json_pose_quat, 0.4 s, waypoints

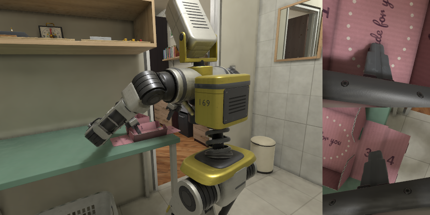R 422 -120 82, 44 18 -88, 38 -92 0, 0. L 451 82 17, -4 -43 -90, -99 13 -2, 0. Base. Camera -424 482 372, 82 -53 -20, -55 -83 -5
{"right": {"position": [0.422, -0.120, 0.082], "rotation": [0.047, -0.951, -0.190, -0.240], "gripper": 0.000}, "left": {"position": [0.451, 0.082, 0.017], "rotation": [0.162, 0.640, -0.736, 0.152], "gripper": 0.000}, "base": [0.000, 0.000, 0.000]}

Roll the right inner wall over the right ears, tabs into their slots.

{"right": {"position": [0.420, -0.158, 0.062], "rotation": [-0.012, -0.969, -0.056, -0.242]}, "left": {"position": [0.449, 0.082, 0.000], "rotation": [0.164, 0.642, -0.735, 0.144]}, "base": [0.000, 0.000, -0.001]}
